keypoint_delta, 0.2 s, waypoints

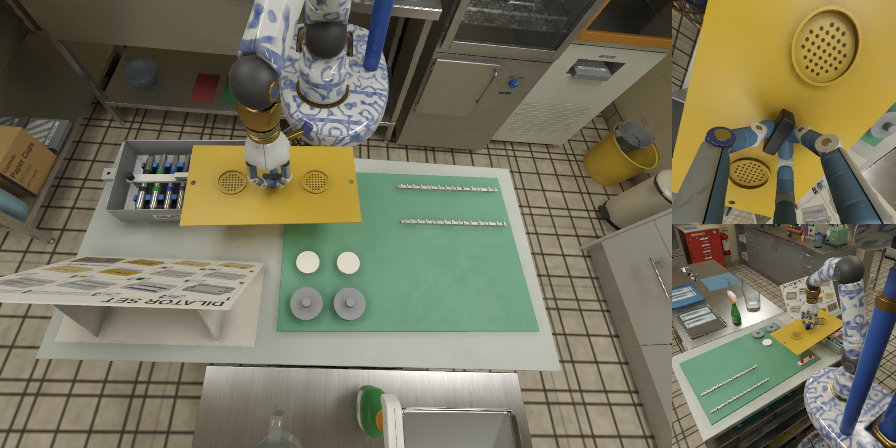R -94 582 370, 1 100 -4, 5 -4 -100, 7, tips 0 -20 146, 4 5 145, -6 5 143. Base. Camera 732, 7 91 42, 100 -8 0

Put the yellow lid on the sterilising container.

R456498512497501530500499470t499536475i473470466m531479467 B500500500
